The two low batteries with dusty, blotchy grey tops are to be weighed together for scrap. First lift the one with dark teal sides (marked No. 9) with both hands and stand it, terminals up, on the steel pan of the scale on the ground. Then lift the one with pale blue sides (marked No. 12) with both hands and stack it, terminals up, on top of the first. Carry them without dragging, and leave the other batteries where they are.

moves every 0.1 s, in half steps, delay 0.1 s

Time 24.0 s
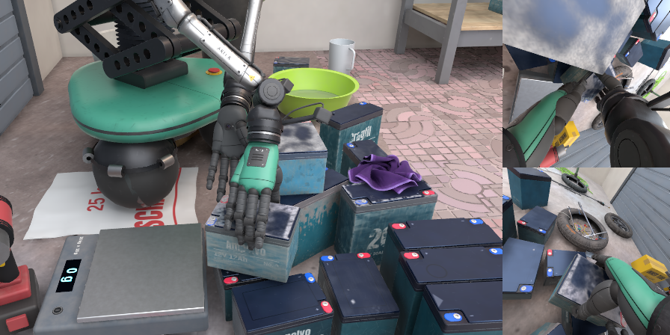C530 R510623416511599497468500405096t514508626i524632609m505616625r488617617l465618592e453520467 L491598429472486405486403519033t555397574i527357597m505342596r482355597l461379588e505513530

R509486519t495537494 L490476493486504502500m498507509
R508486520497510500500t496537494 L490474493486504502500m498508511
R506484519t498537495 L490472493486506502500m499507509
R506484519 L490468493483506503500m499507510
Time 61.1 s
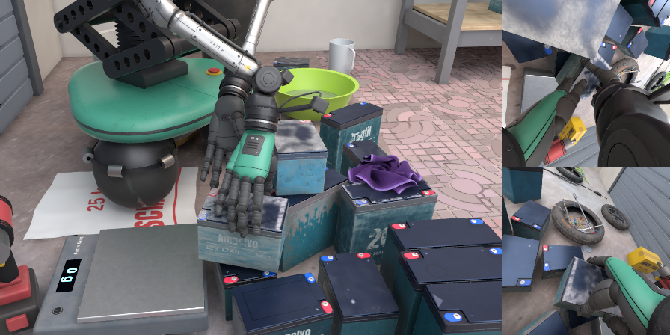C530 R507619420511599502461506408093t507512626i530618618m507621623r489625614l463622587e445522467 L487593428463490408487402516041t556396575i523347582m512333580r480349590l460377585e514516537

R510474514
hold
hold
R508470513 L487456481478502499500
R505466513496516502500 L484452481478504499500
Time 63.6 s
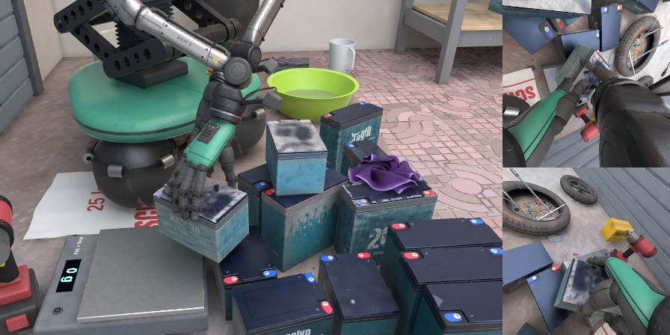C530 R487616424516599499428511432093t505512626i531618619m507621623r489625613l463622587e429522467 L470589438430497428486403518041t556396575i523347583m512333580r479349589l460377585e528512535

R511472512496516502500 L474468484479506509500
R505474513496520502500 L468468487480508508500
R499474516499524502500 L462468491480512508500
R495472518499526502500 L457470495481516509500
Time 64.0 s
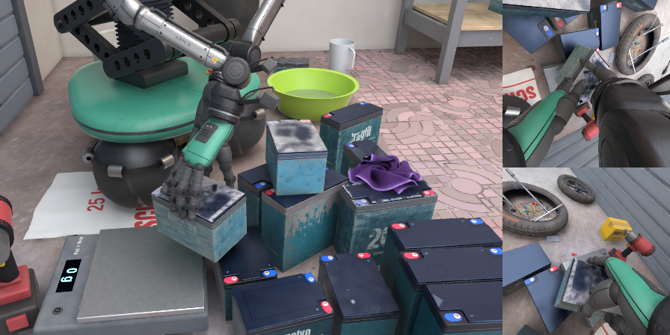C530 R486616424516599498426511433093t505512626i531618619m507621623r489625613l463622587e428522467 L469589439429496430486403519041t556396575i523347583m512333580r479349589l460377585e528511534

R492472519497528500500 L456470496481518509500e484492477
R489474519497530500500 L452470498483520507500e482496480
R486474520500532500500 L450470502483520507500e481494479
R483472520500532500500 L447470502481522509500e479494478
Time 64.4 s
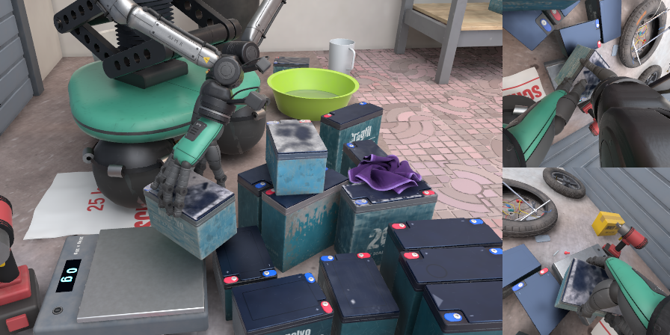C530 R480616426517598496419512443093t505512626i531618619m507621623r489626613l463622587e425522469 L465589443422499438486403520041t556396575i524347583m512333580r479349589l460377585e530509532

R483472520497532500500 L446472504483522510500e478496479
R483474520497532500500 L445474505483524510500e478500482
R486474520498532499500 L446472504484522508500e476500486
R487472518500532500500 L448474505483522510500e475502487
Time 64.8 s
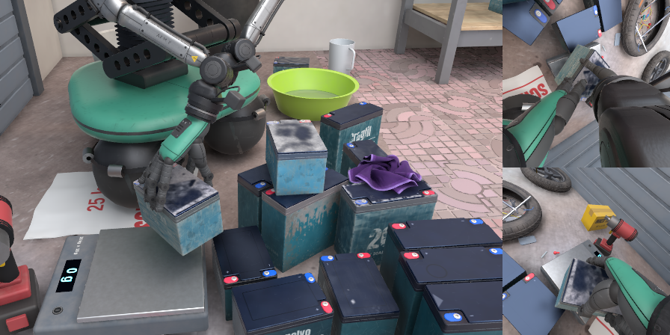C530 R473616428518598494412513454092t505512626i531618619m507621623r489626613l463622587e421522472 L459590447415500448487403521041t556396575i524347583m512334581r479349589l460377585e530507528

R490472518499530502500 L449474503485520511500e472502488
R493476517499528502500 L449476503485520511500e472506490
R497476515500526500500 L452476503485518511500
R501476513500526500500 L453476501486516512500
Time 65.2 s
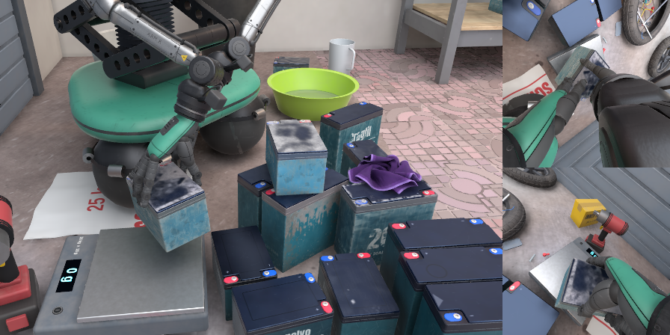C530 R467616430518598491408514464092t505512626i531618619m507621623r489626613l463622587e417522475 L455590450410502457486404523041t556396575i524347583m512334581r479349589l460377585e530505525

R506476512499522502500 L457476499485514514500
R509476511499520502500 L459478496
R514482508 L460484494486508512500
R517486507500516500500 L460486491
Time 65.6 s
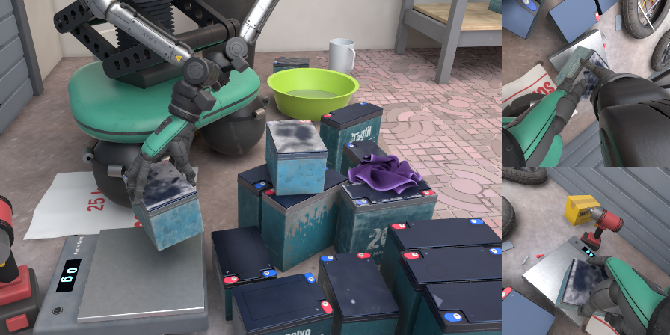C530 R464616431519598490406515470092t504512626i531618619m507621623r489626613l463622587e416521476 L453591452408503461487404524041t556396575i524347583m512334581r478349589l460377585e529504524

R520484507500514500500 L462484491
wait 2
R521472505
R521474505
R521478505 L464480489487504515500m502500499
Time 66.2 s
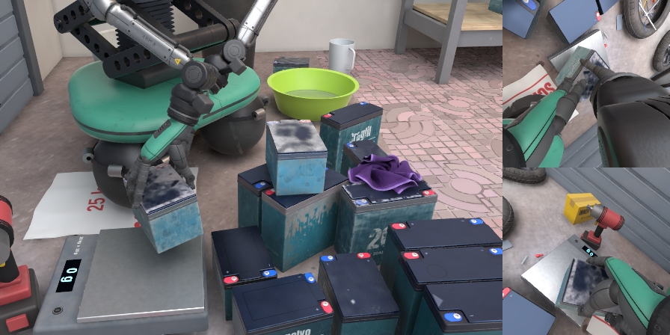C530 R464618431519598490406515470092t504512626i531618619m507621623r489626613l463622587e416521477 L453593452408505462485404524041t556396575i524347583m512334581r478349589l460377585e527505523

R522486503500514500500 L463486486486504512500
R522494501 L462496485486504512500
R522498501500514500500 L460502487486502512500
R522502503500514500500 L459504488488502511500
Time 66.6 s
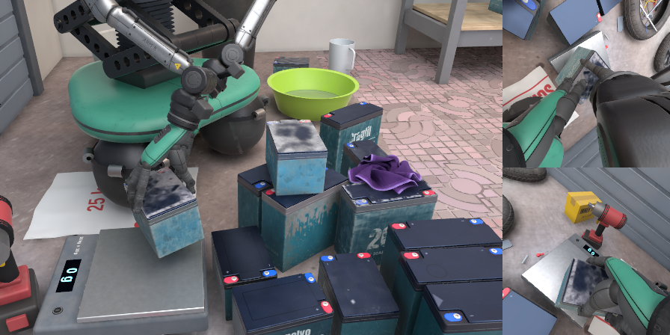C530 R464621431520597489406516470092t504512626i531618619m507621623r489626613l463622587e418522476 L452596452408506461483404524041t556396575i524347583m512334582r478349588l460377585e524506523

R524502504 L459504488488502511500
R524498504 L460502487488502511500
R521494505500514500500 L459498488
R523492506 L462492491486504512500
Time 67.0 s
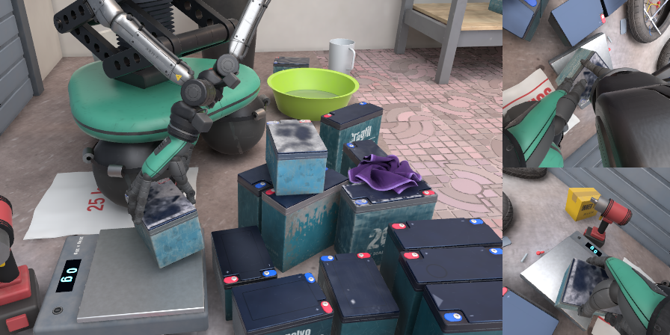C530 R464626430521597489406517470092t504512626i531618619m507621623r489626613l463622587e421522475 L451602451409509459479405524041t556396575i524347583m512334582r478349588l460377585e516509524

R524490507 L464486492
R526492511501512506500 L469486493488500514500
R529494511499512509500 L476486493490494515500m502499498
R525500510499512509500t510535496 L479486492490494515500
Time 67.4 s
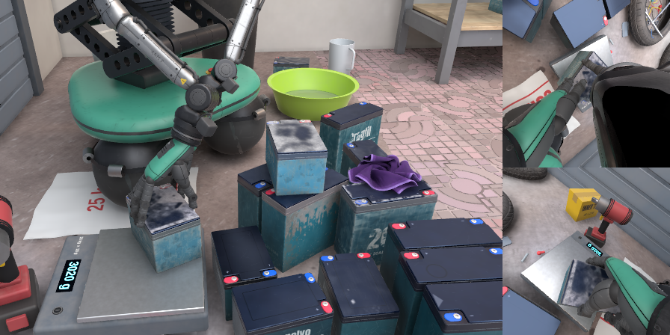C530 R465628430519597488406515470091t505512626i531616619m507622623r489626613l463622587e424523475 L452605451410511457477405523040t556396575i524347584m512335583r478349589l460377585e509510525

R526502511t509535496 L485488494490496515500
R524504512501510506500 L489490495491498513500m501500499
R524508512501510506500 L493492495492498511500
R521510512499508504500 L498494496493500510500
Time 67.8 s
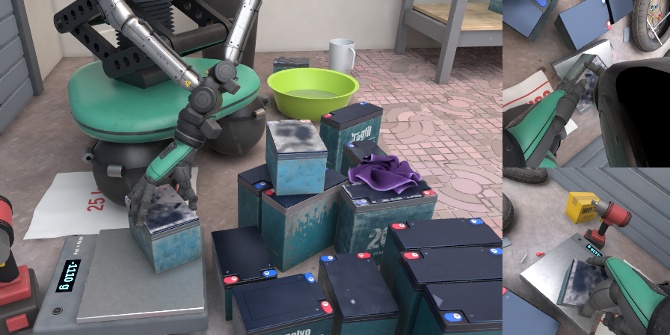C530 R465628429515598487406511468092t505512625i531617619m507622623r489626613l463622587e427523474 L453607450413511451476405522039t556396575i526351590m514334581r479352593l460377585e508511527

R510510510 L500496500494500508500
R507512507499508504500 L506498499495500507500i500503503
R507512505501508506500 L513500502498500503500i500501501r502500500
R507512505500506503500 L521490508i500499499
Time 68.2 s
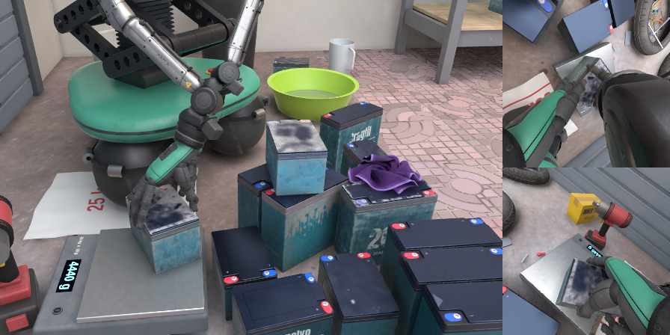C530 R465629429514598487406509467093t507511626i530617619m506621623r488625613l463622587e428523474 L455608450414511450476405521036t556396575i526356596m514334581r481356599l460377585e508512527

R507510505 L531480512499500502500i500500501r501499498
R508510503500506500500 L524482507
L510490502i500502502
hold
